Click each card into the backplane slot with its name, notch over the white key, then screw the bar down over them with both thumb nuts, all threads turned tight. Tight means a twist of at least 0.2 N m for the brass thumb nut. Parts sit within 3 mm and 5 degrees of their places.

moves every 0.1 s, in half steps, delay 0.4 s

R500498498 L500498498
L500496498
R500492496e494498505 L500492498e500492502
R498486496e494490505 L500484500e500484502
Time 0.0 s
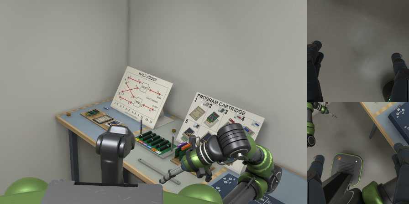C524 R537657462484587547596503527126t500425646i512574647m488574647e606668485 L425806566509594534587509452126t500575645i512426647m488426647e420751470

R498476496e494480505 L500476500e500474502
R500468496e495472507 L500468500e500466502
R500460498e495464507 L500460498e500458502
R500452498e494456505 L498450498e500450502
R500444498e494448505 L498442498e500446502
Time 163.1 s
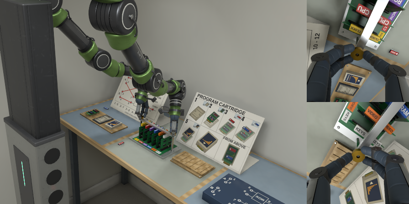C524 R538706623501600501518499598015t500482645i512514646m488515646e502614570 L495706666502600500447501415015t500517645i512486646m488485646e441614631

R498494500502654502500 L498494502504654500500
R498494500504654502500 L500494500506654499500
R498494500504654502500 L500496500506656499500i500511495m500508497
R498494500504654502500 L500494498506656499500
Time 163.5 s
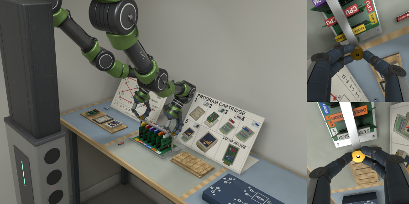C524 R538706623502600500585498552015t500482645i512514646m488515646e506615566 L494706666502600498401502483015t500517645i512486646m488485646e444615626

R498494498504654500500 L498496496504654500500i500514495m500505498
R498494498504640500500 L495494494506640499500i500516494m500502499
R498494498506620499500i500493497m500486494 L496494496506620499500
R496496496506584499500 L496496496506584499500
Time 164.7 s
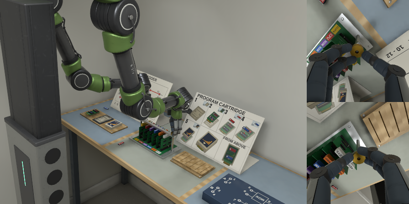C524 R539706624500600499531499405012t500484644i512507645m488518647e491632540 L496706667500600498507502600012t500516644i512481647m488492644e420632608

R496496496500496500500t500499500m500501500 L496496498502496500500t500501500i500499500
R496496496500488500500t500498500i500502500m500502500 L498496498502488500500t500502500i500498500m500498500
R496496496500478500500t500497500i500504500m500503500 L496496498500478500500t500503500i500497500m500496500
R492496497502468500500t500497500i500505500m500504500 L492496499500468500500t500504500i500496500m500495500
R489494495502456500500t500493500i500516500m500504499 L488498499500456500500t500506501m500487502
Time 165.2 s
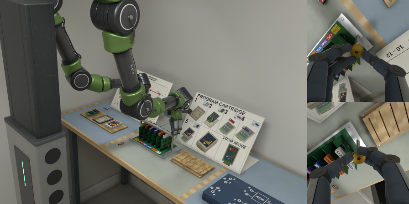C524 R539706624500600499531499405013t500483645i512507645m488519647e491632540 L496706667500600498507502600013t500516644i512481647m488491644e420632608

R487496495502440500500t500495500i500518501 L488498499500426500500m500485503
R489496495500422500500i500517501 L490498497500392500500m500484503
R496496500500410500500t500500501i500506501 L498496500502366500500t500502500i500500499m500493501
R500496500500404500500t500500501i500499501 L500496500502354502500t500501500m500499500
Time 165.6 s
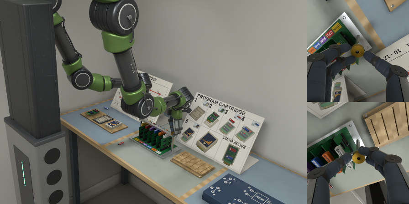C524 R539706624500600499543499410020t500479645i512510645m488522647e493631542 L496705667500600498494502600020t500520644i512477647m488489643e422631608

R500496500500402502500 L500496502500350504500m500502500
R500496498500402502500 L498496500500348504500
R498496498500402502500 L496494498500346504500
R496496496500402502500 L494494497500346504500
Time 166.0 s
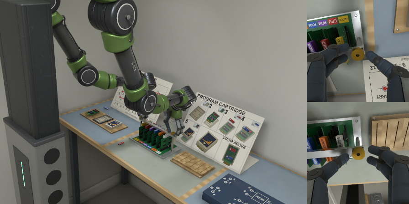C524 R537705623501600499576498435034t500475645i512527646m488524646e496629546 L494706666502600498440503580033t500524645i512476647m488474646e429628612

R496500496500402502500 L496494496498346502500
R498506496500402500500 L496496498498346502500
R498506498500402500500 L496500498498346502500
R498502498498402500500 L498504498498348502500
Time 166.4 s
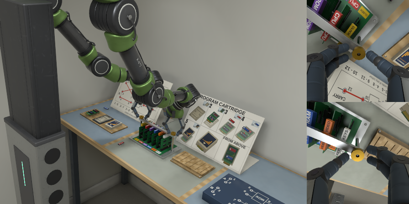C524 R538706623501600500599498484032t500475646i512524647m488524646e502624554 L495706666502600500400502509032t500525645i512476646m488476646e441619621

R498498498498398500500 L498504496496358500500
R498496496498396500500 L498502496496372500500
R498496496498410500500 L498498496496398500500
R498496496498430500500 L498496496498424500500
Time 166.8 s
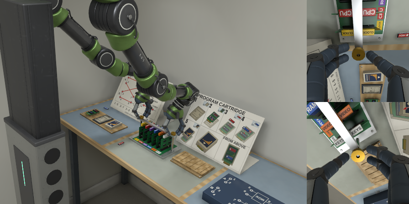C524 R538707623501600501593498537032t500475646i512524647m488524646e506618563 L495706666502600501428502431032t500525645i512476646m488476646e445612630

R498496496500456500500 L498496496500454500500
R500496496500476500500 L498498496500476500500
R498498496
hold
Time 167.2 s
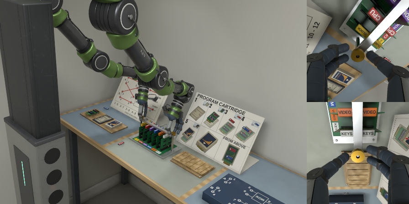C524 R538707623501600501561499580032t500475646i512524647m488524646e507612570 L495707666500600500487500401032t500525645i512476646m488476646e437617631

hold
hold
hold
hold
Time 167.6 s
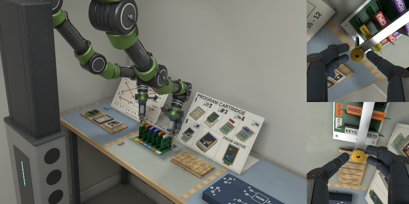C524 R538707623501600500548499588032t500475646i512524647m488524646e506612571 L495707666500600500502500400032t500525645i512476646m488476646e434619629

R497496494
hold
hold
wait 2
R498496498t500506500i500494500m500494500 Lt500496500i500506500m500506500
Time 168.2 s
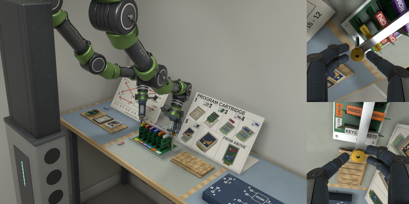C524 R538707622501600500548499588032t500475646i512524647m488524646e506612571 L495707666500600500502500400032t500525645i512476646m488476646e434619629

Rm500490500 L498496498i500510500m500510500
R498496498500502500500t500506500i500494500m500495500 L500496498500502500500t500496500i500504500m500504500
R498496498500504500500t500505500i500494500m500495500 L498496498500504500500t500496500i500505500m500505500
R498496498500508500500t500505498i500496499m500497499 L500498498500508500500t500496500
R498496496500512500500t500513495i500490496m500491497 L498498498500512500500t500499500i500501500m500501500
R498498496500522500500t500519491i500485494m500487495 L500498498500522500500t500489496i500507497m500508497
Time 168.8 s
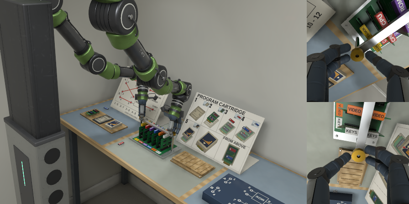C524 R538707622501600500548499588024t500479646i512520647m488520647e506612571 L495707666500600500502500400024t500522645i512480646m488480646e434619629

R498496496500534500500t500517493i500487495m500489496 L498498498500534498500t500479490i500515493m500516493
R500496496502552500500t500514495i500489496m500490497 L500498498500552498500t500475487i500518492m500520491
R500496496502570500500t500515494i500488495m500490496 L500496498500570498500t500475487i500517493m500521491
R500496496500582500500t500516493i500487495m500488495 L500496496502582500500t500475487i500518493m500522491
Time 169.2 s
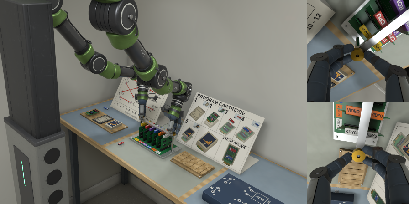C524 R538707622501600500551499586016t500483645i512517647m488515646e506612571 L495706666500600500498500400019t500520646i512484647m488483647e435619630

R499496494500588500500t500518492i500486494m500486494 L500494496502588500500t500474487i500519492
R499496494500586500500 L502496496500586500500m500520491
R496496498502580502500i500484494m500488496 L502496496500580500500t500475487m500519491
R496496498502566502500t500518492i500482493m500492497 L501496494500568500500t500476488i500519492m500519492
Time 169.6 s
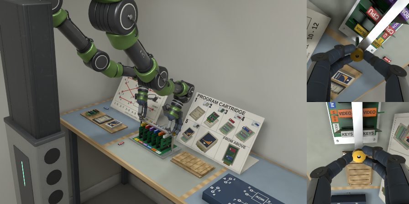C524 R538707622501600501570499571015t500484645i512516646m488515646e507613569 L495707666501600500474500403013t500516644i512487645m488485646e439616631

R498498498500552502500 L501496494500554500500
R498498496500534500500i500484494m500489496 L501496494500536500500
hold
Li500521491m500516493
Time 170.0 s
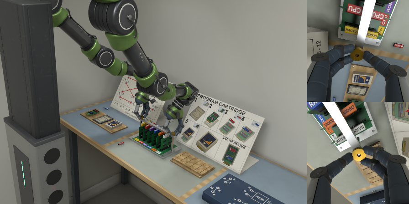C524 R538706622502600500595499532014t500484645i512517647m488512645e506618563 L495707666501600500435501424014t500517644i512486646m488486646e444612632

hold
Rt500516493i500486494m500487495 Lt500476489m500514494
R499498492
hold
